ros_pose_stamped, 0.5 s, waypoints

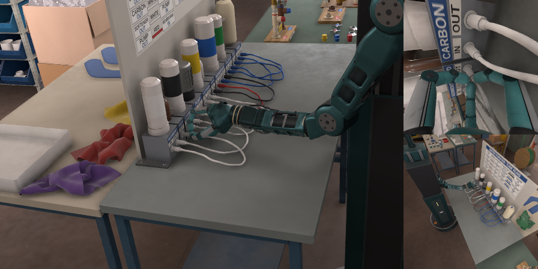R -49 -601 47, 25 -86 -44, 40 51 -76, 9, tips 0 -12 135, 13 7 137, -10 6 135. Base. Camera 1213 10 850, -79 -36 -50, -35 93 -12
pose: {position: {x: -0.0486, y: -0.6008, z: 0.0467}, orientation: {x: 0.114, y: 0.842, z: -0.481, w: 0.217}}
gripper: {position: 0.0092}
thumb: {thumb_x: 0.0000, thumb_y: -0.0124, thumb_z: 0.1351}
index: {index_x: 0.0128, index_y: 0.0074, index_z: 0.1374}
middle: {middle_x: -0.0100, middle_y: 0.0058, middle_z: 0.1355}
base: {forward: 0.0000, left: 0.0000, turn_left: 0.000}

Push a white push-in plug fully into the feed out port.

pose: {position: {x: -0.0353, y: -0.5502, z: 0.1073}, orientation: {x: 0.110, y: 0.838, z: -0.489, w: 0.216}}
gripper: {position: 0.0313}
thumb: {thumb_x: 0.0000, thumb_y: -0.0236, thumb_z: 0.1361}
index: {index_x: 0.0221, index_y: 0.0128, index_z: 0.1364}
middle: {middle_x: -0.0205, middle_y: 0.0116, middle_z: 0.1362}
base: {forward: 0.0002, left: 0.0000, turn_left: 0.000}
